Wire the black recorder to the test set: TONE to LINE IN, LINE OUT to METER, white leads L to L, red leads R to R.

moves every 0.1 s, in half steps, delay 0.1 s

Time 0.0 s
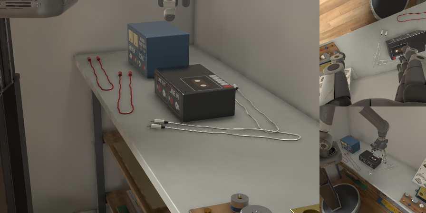C520 R505551569500600500508500600152t500408676i530590678m500590678r470590678e437430619

hold
Ri500503499r500503499
Ri500513494r500513494
Ri500520490r500520490
Ri500528483r500528483
Ri500522485r500522485
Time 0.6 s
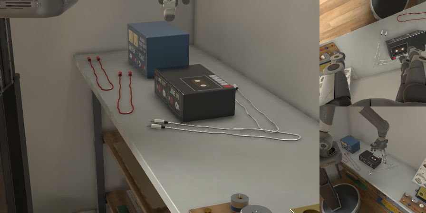C520 R505552569500600500508500600152t500408676i530610668m500590678r470610668e437430619

Ri500512491r500512491
Ri500506495r500506495
Ri500503497r500503497
hold
R500502500i500503498r500503498
R500510500i500504496r500504496e500510500
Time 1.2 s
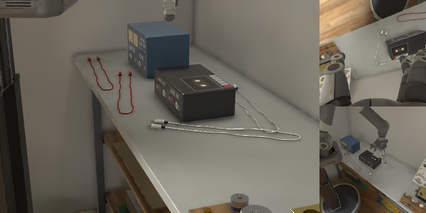C520 R505552569500600500508500600152t500407676i530622659m500590678r470622659e437430619

R500520500i500503497r500503497e500522500
R500530500e498532501
R500538500e500538500
R500546500e502542499
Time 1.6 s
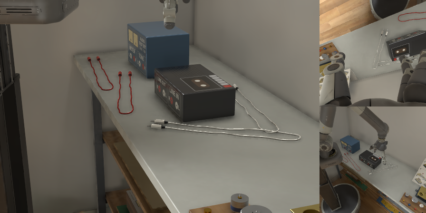C520 R505558569500600500508500600152t500407676i530625656m500590678r470625656e438436619

R500550500e504544498
R500548500e502544499
R500546500e502542499
R500540500e500540500
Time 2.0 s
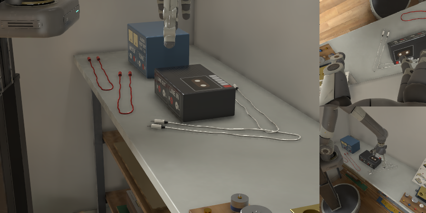C520 R505569569500600500508500600152t500407676i530625656m500590678r470625656e438446618

R500538500e498540501
R500540500e498540501
R500538500e498540501
R500540500e500540500
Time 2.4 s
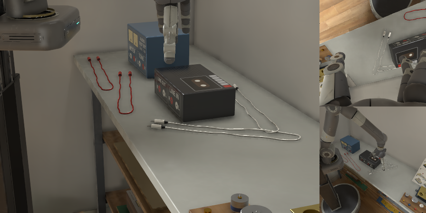C520 R505578569500600500508500600152t500407676i530625656m500590678r470625656e438455618

R500538500e498540501
R500540500e498540501
R500540500e500540500
R500542500e500540500
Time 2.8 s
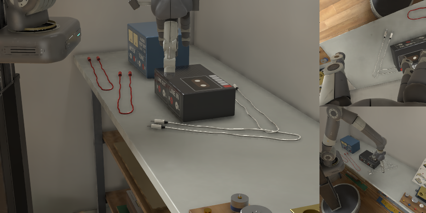C520 R505587569500600500508500600152t500407676i530625656m500590678r470625656e438464618

R500542500e500540500
R500538500e498540501
R500538500e498540501
R500540500e498540501
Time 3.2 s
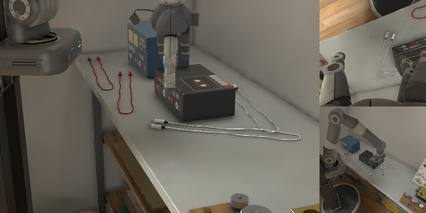C520 R505596569500600500508500600152t500407676i530625656m500590678r470625656e438473618

R500540500e500540500
R500540500e500540500
R500536500e498540501
R498530501e495538503
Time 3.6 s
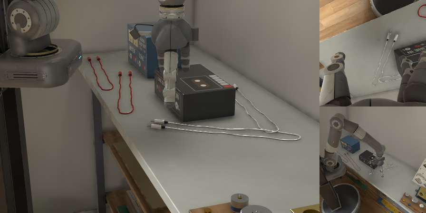C520 R505605569500600500508500600152t500407676i530625656m500590678r470625656e438482618

R500522500e495530503
R500512500e498516501
hold
hold
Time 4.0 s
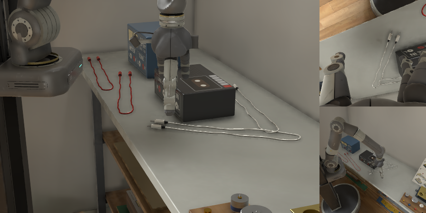C520 R505608569500600500508500600152t500407676i530625656m500590678r470625656e437486619

R496506505500498500500t500504500m500496500
R491512514503494501500t500512500m500488500
R484524529505484502500
R476536544508476503500t500510499m500490499
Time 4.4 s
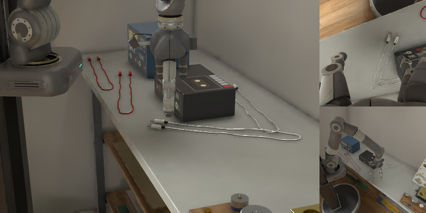C520 R503611572499600502502498600139t500417677i530625656m500580679r470625656e437486619

R472548560509474504500t500508499m500490499
R475554565507474505500t500507500m500489500
R484550556506478503500t500507500m500488500
R492538540505486504500t500507500m500488500
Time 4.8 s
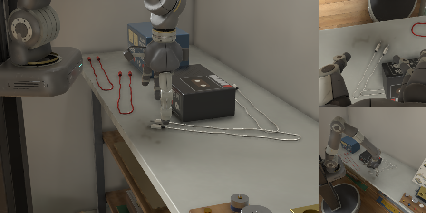C520 R497623586495600507481492598115t500427676i530625656m500565678r470625656e438487619

R496522522504494503500t500507500m500488500
R499510512503498501500t500508500m500488500
Rt500508499m500488500
R500500500500500500500t500509499m500488496
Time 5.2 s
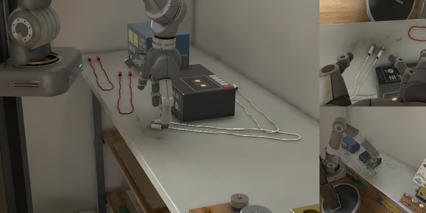C520 R497625589494599508480490597092t500435676i530625656m500551678r470625656e440487619

Rt500509500m500488491
Rt500509500m500487484
Rt500510500m500488486
Rt500510500m500489491
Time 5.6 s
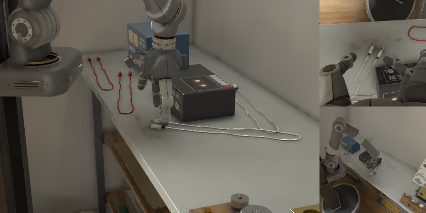C520 R497625589494599508480491597065t500445676i530625656m500534662r470625656e440487619

Rt500511494m500490497
Rt500512489m500489499
Rt500512485m500495500
Rt500513487m500495500
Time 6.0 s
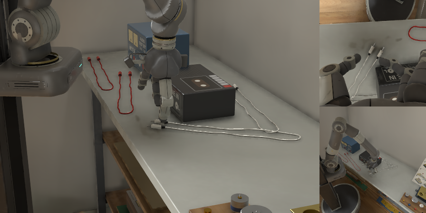C520 R497625589494599508480491597040t500461664i530625656m500524660r470625656e440487619

Rt500510491m500497500
Rt500508496
Rt500506499
Rt500505501
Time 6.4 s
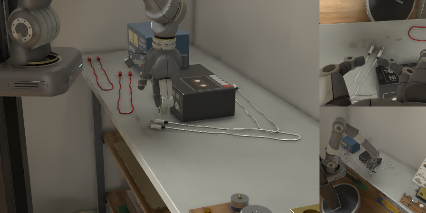C520 R497625589494599508480491597028t500470657i530625656m500521660r470625656e440487619

hold
Rt500504499i500497502m500495498r500497502
Rt500503500i500500501m500499500r500500501
Rt500503499i500499501m500496498r500499501
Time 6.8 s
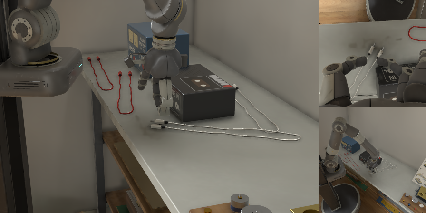C520 R497625589494599508480491597021t500474657i530623658m500518659r470623658e440487619

Rt500507498i500496504m500491496r500496504
Rt500502500i500501500m500502501r500501500
Rt500501501
hold
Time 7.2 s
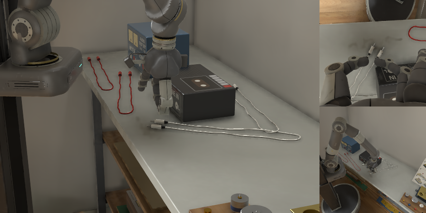C520 R497625589494599508480491597017t500478657i530623658m500518659r470623658e440487619

hold
R500506500
R500512500
R501524497
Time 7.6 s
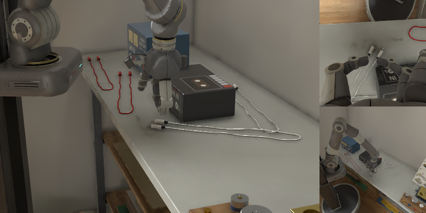C520 R497626589494599508480490597019t500477658i530624657m500520660r470624657e441488619

R501536497
R499540498
R499538498
R499530498
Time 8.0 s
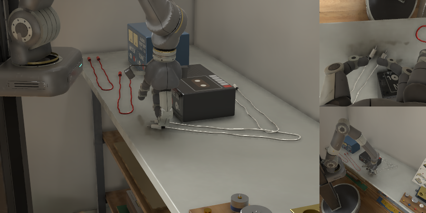C520 R497635588493599508480490597019t500477658i530624657m500520660r470624657e447491616

R500522500t500505500m500496500
R500514500t500506500m500495500
R498508501m500495500
Rt500504500m500495500
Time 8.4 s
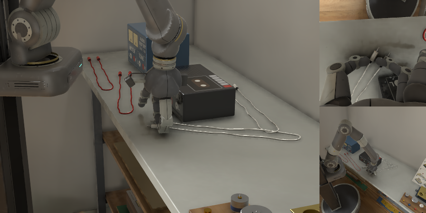C520 R497638588494599508480490597011t500482658i530624657m500516660r470624657e449492615

R500500500t500503500m500495500
Rt500499500m500495500
Rt500500499m500498498
Rt500503498i500496504m500494496r500496504
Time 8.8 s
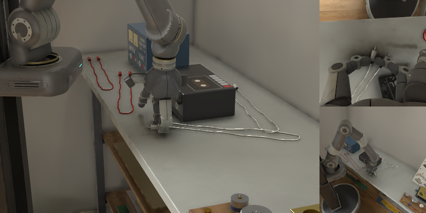C520 R497638588494599508480490597007t500483658i530624657m500513660r470624657e449492615

Rt500506496i500493506m500491494r500493506
Ri500493506r500493506
Rt500507496i500492506m500490495r500492506
Ri500492506r500492506
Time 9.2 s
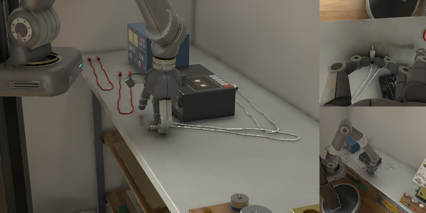C520 R497638588494599508480491597005t500483657i530617664m500512659r470617664e449492615

R500498500i500492506r500492506
R499494498i500492505r500492505
R503482492i500492505r500492505
R508468480499502498500
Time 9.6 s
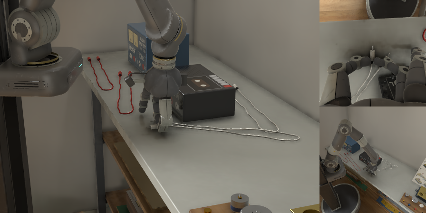C520 R497636587494599508480491597005t500483657i530607671m500512659r470607671e448491615

R515456456498506496500i500494503r500494503
R523446432497510495500
R528440415496512493500i500495502r500495502
R531436405496512493500i500495502r500495502
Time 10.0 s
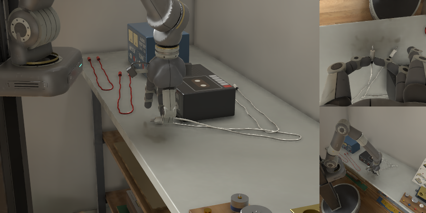C520 R503623571499600506487494599005t500483657i530600674m500512660r470600674e444490613

R532436402496514493500i500495502r500495502
R538438404495514491500
R546438411495512491500
R556436417494512492500e525516483
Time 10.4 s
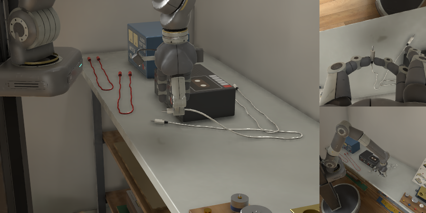C520 R512608550506600503497497600005t500483657i530596676m500512660r470596676e445492608

R567438425495512494500
R577438431495512494500
R579438432495512494500
R580440433494512492500
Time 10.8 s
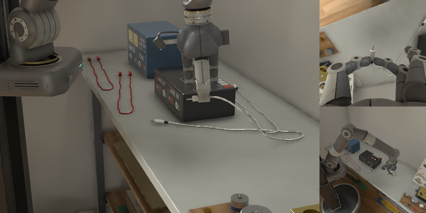C520 R529594534510600499506500600005t500483657i530596676m500512660r470596676e453498603

R579444436494510492500
R574454439495510496500
R560486451497508499500
R544526463502506504500
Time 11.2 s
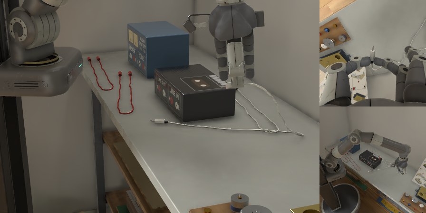C520 R542587523511599496512502599005t500483657i530596676m500512660r470596676e464510594

R526568480506504508500
R511600490510502511500
R504610495511500512500
R502602499511500512500
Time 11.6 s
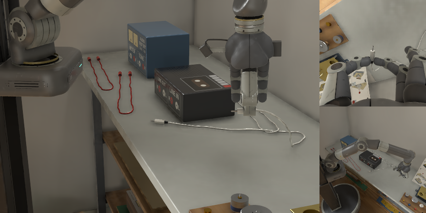C520 R546609520501600505514495599005t500483657i530596676m500512660r470596676e473525586

R502592499507500510500
R499580498505500506500
R500574500505500506500
R500568500505500506500
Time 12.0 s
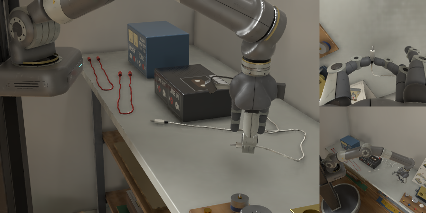C520 R546625520496600509515492599005t500483657i530596676m500512660r470596676e478539580

R500560500505498504500
R500548500
R500534500501500502500
R500520500t500506497m500492496
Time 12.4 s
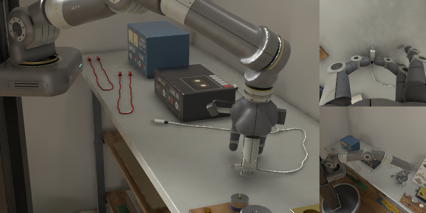C520 R546636520493599512514490598005t500483657i530596676m500512660r470596676e480547578

R500512500t500502499m500497499
R500504500t500499500m500501500
Rt500497500m500502500
Rt500496500m500504500
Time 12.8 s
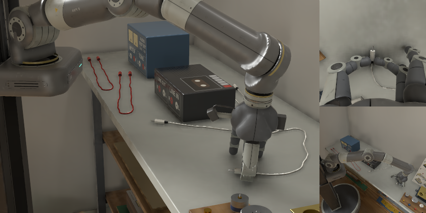C520 R546637520493599512515489598007t500483657i530596676m500513660r470596675e480548577

Rt500495500m500505500
Rt500496500i500514493m500506500r500514492
Ri500520489m500505500r500517490
Ri500519488r500522486
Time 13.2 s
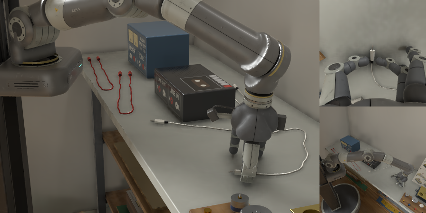C520 R546638520493599512515489598017t500478657i530607670m500519660r470606670e480548578

Ri500514490
R500496500i500511491r500510493
R501492502r500507495
R501484506
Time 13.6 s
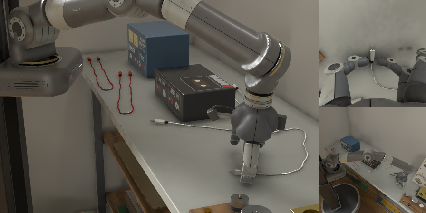C520 R546637520493599512515490598019t500478657i530622659m500520660r470623659e480547578

R503474514500498500500t500496500i500502498m500504500e502480517
R508466537502494499500t500490500m500510500e504464529
R512464562502490499500
R517464584502488499500r500502498
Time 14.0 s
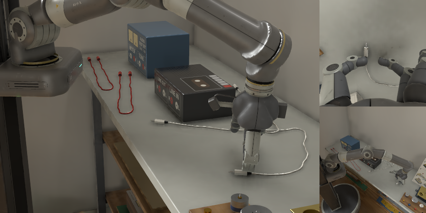C520 R548629531493599512509489599036t500470657i530624657m500529660r470623659e480539584

R521464602502486499500
R523466610504484498500
R523466612504482498500
R520468611504482498500
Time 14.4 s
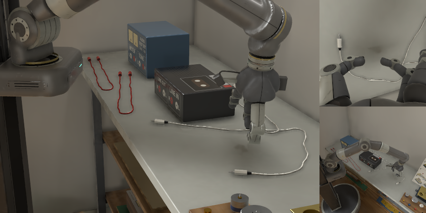C520 R552623552494599513498487599039t500467657i530624657m500530660r470623659e479525597

R523470612504482498500
R523474612502484499500
R523478612502484499500e498472557
R521484618502482499500
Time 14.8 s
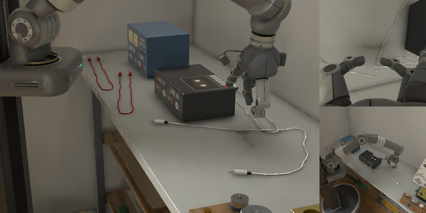C520 R557617577493599513485486598039t500467657i530624657m500530660r470623659e478516609

R520488616501482497500
R520494616500484496500
R520498616498484496500
R518502617498482496500
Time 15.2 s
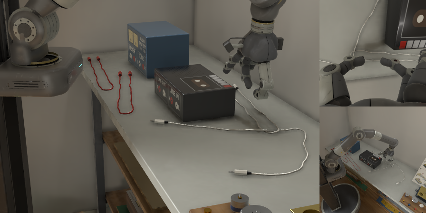C520 R562615606495599511470488595039t500467657i530624657m500530660r470623659e477512620

R515506616498480496500
R514508617499480494500
R511512616499480494500e498494553
R508518615496478493500
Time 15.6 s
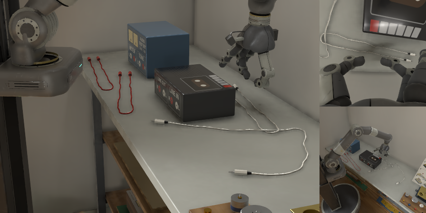C520 R565617629497600509457490590039t500467657i530624657m500530660r470623659e476510631

R505522617496476493500
R499524615498474492500
R493524612500470491500
R486524602500470491500
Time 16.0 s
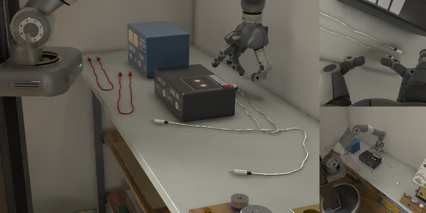C520 R564623657501600507437496577039t500467657i530624657m500530660r470623659e476510641

R482522591500470491500
R482518570500474491500
R484514547500480496500
R491508525501488497500
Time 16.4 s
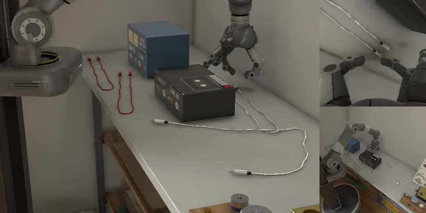C520 R561627671505600506424500565039t500467657i530624657m500530660r470623659e474509646

R497504511
hold
hold
hold
R500506500
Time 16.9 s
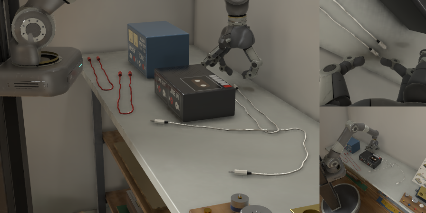C520 R561628672506600507423500564039t500467657i530624657m500530660r470623659e474509646

R499514498
R499528498500502500500
R499538498
R497538499500502500500e512514510
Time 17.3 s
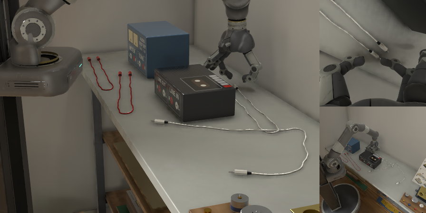C520 R560634672505600507424500565039t500467657i530624657m500530660r470623659e476511646

R499530498t500506500m500496500r500502498
R500520500t500507500m500495500
R500510500m500495500
R500504500m500495500
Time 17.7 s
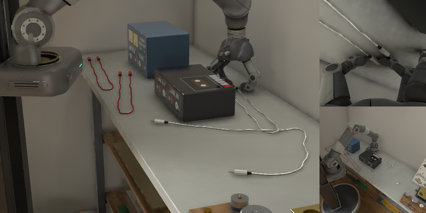C520 R560638672506600507424500565030t500473657i530624657m500526660r470622659e478513648

Rm500495500
Rt500502500m500495500
Rt500503500m500495500
Rt500503500m500495500
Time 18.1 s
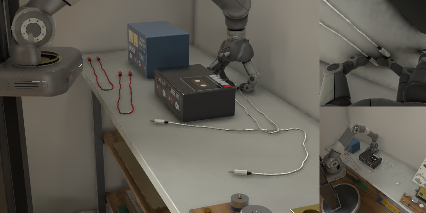C520 R560638672506600507424500565022t500475658i530624657m500520660r470622660e478513648

Rt500504500m500495500
Rt500504500m500495500
Rt500504500m500495500
Rt500504500m500495500
